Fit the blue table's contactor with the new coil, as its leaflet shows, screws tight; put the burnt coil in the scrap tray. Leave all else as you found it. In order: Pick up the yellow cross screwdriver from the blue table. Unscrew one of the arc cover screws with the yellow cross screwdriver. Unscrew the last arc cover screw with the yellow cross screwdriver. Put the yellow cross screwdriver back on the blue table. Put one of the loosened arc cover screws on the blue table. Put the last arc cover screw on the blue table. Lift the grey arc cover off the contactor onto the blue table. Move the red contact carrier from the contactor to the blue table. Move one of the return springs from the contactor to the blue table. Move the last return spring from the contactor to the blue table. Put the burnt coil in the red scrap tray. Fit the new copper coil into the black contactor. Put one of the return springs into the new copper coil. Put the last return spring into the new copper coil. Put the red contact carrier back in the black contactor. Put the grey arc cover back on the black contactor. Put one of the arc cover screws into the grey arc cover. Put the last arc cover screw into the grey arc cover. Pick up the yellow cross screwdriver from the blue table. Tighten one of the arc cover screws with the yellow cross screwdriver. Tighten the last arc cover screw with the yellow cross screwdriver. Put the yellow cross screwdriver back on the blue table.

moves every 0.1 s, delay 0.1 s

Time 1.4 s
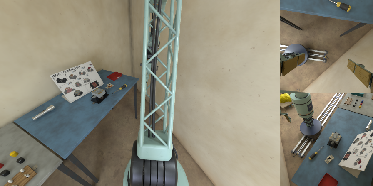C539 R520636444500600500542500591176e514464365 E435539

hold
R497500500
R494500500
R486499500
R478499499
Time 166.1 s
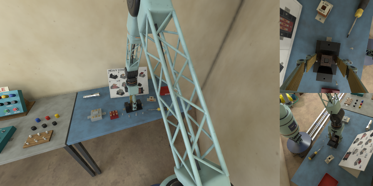C538 R483670426500600500531500405091e505486363 E480538

R500465500
R502465501
R507470505499497500500
R513475509499494500500
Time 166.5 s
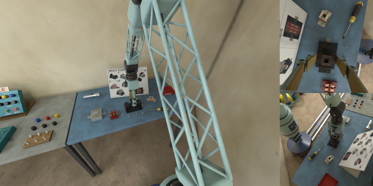C538 R483655426500600501532501405091e509478355 E480538

R522483516499490500500
R530490521500487499500
R539497528500483500500
R545501531500480499500
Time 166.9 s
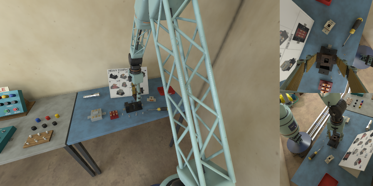C538 R494648434500600500548500412091e517478357 E480538

R549504534501479499500
R549505534502479499500
R549505534502479499500
R549505534502479499500
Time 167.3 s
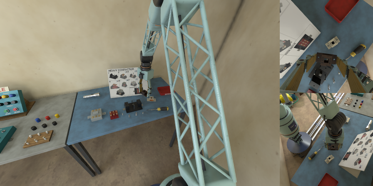C538 R515650448499600499574500433091e529484367 E480538

R549504533502479498500
R549505534502479498500
R549505534502479498500
R549505534502479499500
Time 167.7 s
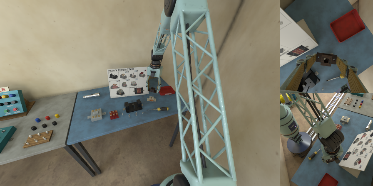C538 R537652463499600499592500461091e541492375 E480538

R549504534502479499500
R549505535502479499500
R548506534502479499500
R546507532502479499500
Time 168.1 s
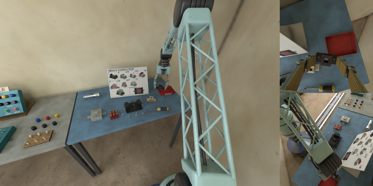C538 R559654478498600498600501493091e554502384 E480538

R539511527502483498500
R529517521502488498500
R516519512503493498500
R506516505
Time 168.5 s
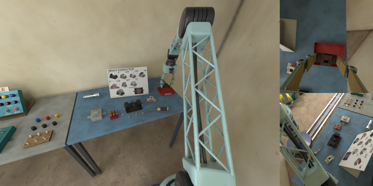C538 R575660488499600498599502517091e562513391 E480538

R501509501502499499500
hold
hold
hold
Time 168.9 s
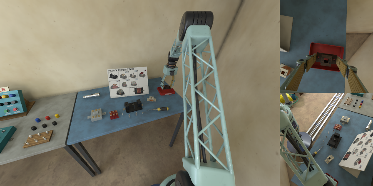C538 R575664489500600500598500518091e562513391 E480538

hold
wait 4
R500503500
R500507499
R499514498
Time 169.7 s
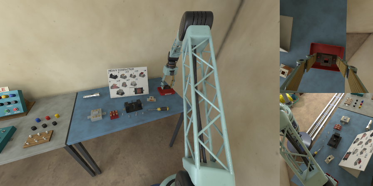C538 R575664489500600500598500518091e562514392 E480538

R499519498
R500521499
R500518500
R500510500
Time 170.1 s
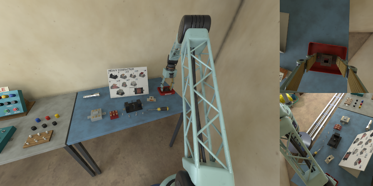C538 R575673488500600500598500518091e562518394 E480538

R500504499
R500501499
hold
hold
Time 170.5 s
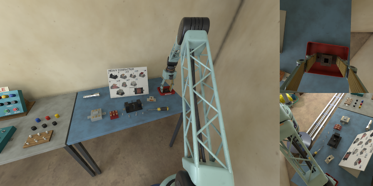C538 R575675488500600500598500518091e562519395 E480538

R500500501500500500510
R500500500500500500508
R500500500
hold
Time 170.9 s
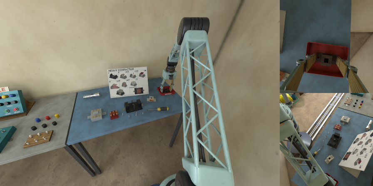C538 R575675488500600500598500518100e562519395 E480538

hold
hold
R500496500
R500490500
R498481498
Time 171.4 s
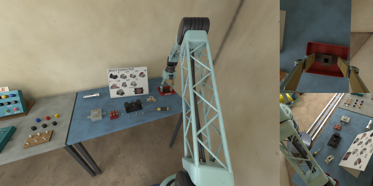C538 R575674488500600500598500518100e562518394 E480538

R495475496500501500504
R489475491500502500500
R482478485499503500500
R473483478499504500500
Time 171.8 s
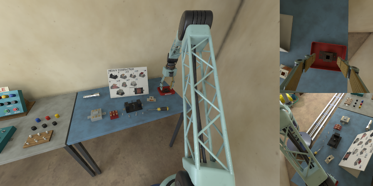C538 R572664485500600501599500516103e559509388 E480538

R466487473499505500500
R460491469499506500500
R456493465499507500500
R455494464499507500500
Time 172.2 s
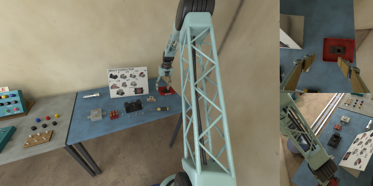C538 R556658473500600502600499508104e548497380 E480538

R456495464498507501500
R459497467498506501500
R463501470498505501500
R471509476498504501500
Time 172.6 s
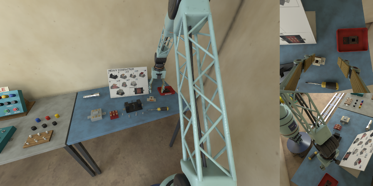C538 R537657458501600502600499497104e538488372 E480538

R480515484498503501500
R489518491
R495516497
R499509499
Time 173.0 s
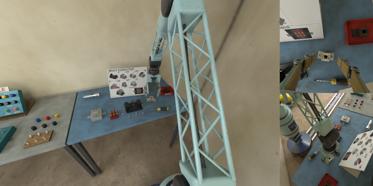C538 R529663452501600501600499494104e534490374 E480538

R500503500
hold
hold
hold
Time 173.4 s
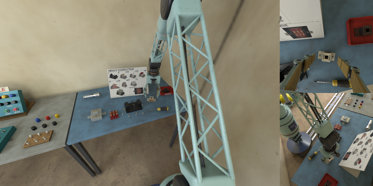C538 R529665452500600500600500494104e534491374 E480538

hold
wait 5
R500503500500501500500
R500507500
R500513501
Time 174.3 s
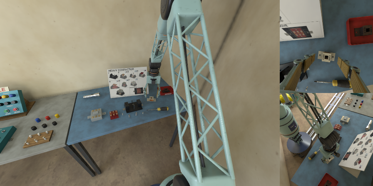C538 R529666452500600500600500493103e534492375 E480538

R500518501
R500520500
R500519500
R500513500
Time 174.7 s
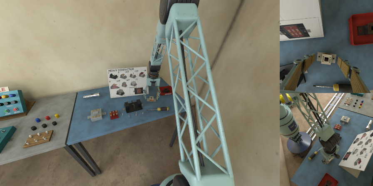C538 R529673452500600500600500493104e534497380 E480538

R500506500
R500501499
R500501500500500500460
R500500500500500500460
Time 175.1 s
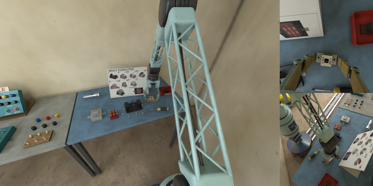C538 R529676452500600500600500493104e534498380 E480538

R500499500500500500460
R500500500500500500460
R501501500500500500460
R501501500500500500490
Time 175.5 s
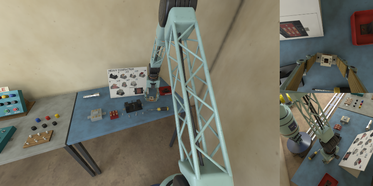C538 R529676452500600500600500493091e534497380 E480538

R500501500500500500490
R500501500500500500490
hold
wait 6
R499496500
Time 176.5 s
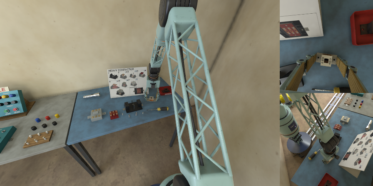C538 R529676452500600500600500493091e534497380 E480538

R499490500500501500500
R495481497500504500500
R489475493500508500500
R479473488500515500500
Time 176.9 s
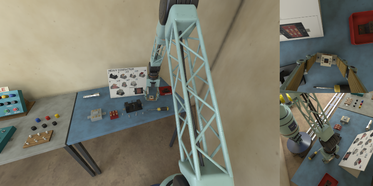C538 R528670451500600501599500489091e533492376 E480538

R471473485499521500500
R463475479499526500500
R457477475499530501500
R455478475499532501500
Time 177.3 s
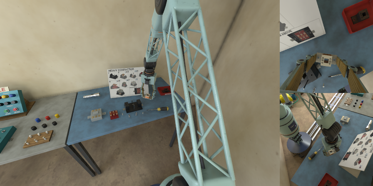C538 R514659443501600501589500454091e524483365 E480538

R456480475498532501500
R457482475498531501500
R458485476499529501500
R464492480499525501500
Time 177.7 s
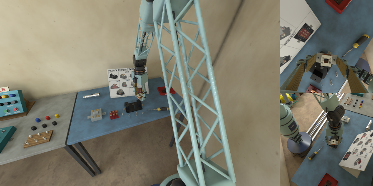C538 R494650432501600501557500418091e513477355 E480538

R472501484499520502500
R481513490498513502500
R489521494499508502500
R495522498
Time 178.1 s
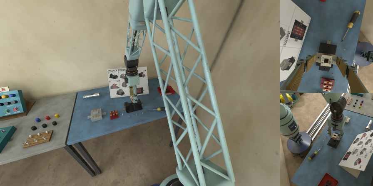C538 R483653426501600500533500406091e507478355 E480538

R499515499500501501500
R500506500
R500502500
hold
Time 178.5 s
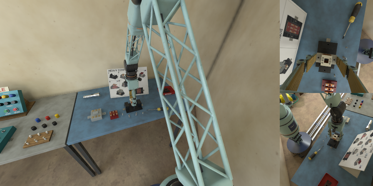C538 R483658426500600500531500405091e507480357 E480538

hold
R500502500
R501504501
R501505501
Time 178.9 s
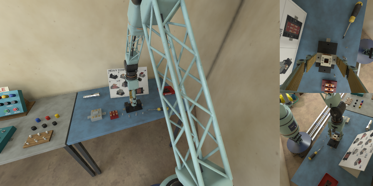C538 R483659426500600500531500405091e507481358 E480538

R500505500
R500504500
R500503500
hold
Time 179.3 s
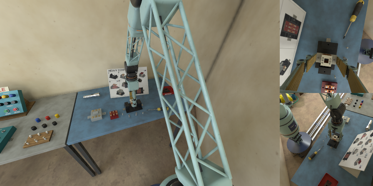C538 R483661426500600500531500405091e506482359 E480538

hold
hold
R500504500
R500510500
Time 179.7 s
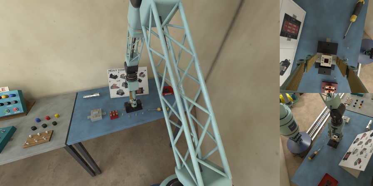C538 R483662426500600500531500405091e506483360 E480538

R500518500
R500521500
R500520500
R500514499
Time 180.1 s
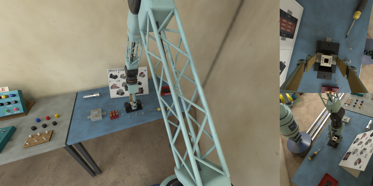C538 R483671426500600500531500405091e504488365 E480538

R500508499
R500503500
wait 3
R500501500500500500512
hold
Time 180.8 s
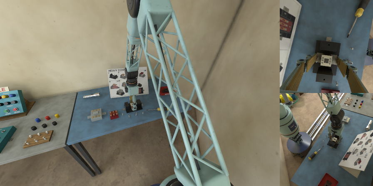C538 R483673426500600500531500405091e504489366 E480538

hold
hold
hold
hold
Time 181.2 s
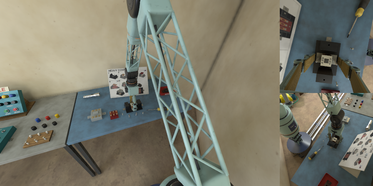C538 R483673426500600500531500405104e504489366 E480538

R500495500
R500488500
R500477500
R500470500500499500500
